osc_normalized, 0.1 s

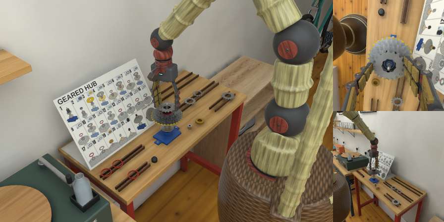R 479 -130 171, -7 0 -100, 99 -11 -7, 74. Base. Camera 55 821 919, 33 -73 -60, -91 -41 -1

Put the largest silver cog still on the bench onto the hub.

[0.004, 0.001, -0.015, 0.000, 0.000, 0.000, 0.04, 0.000, 0.000, 0.000]
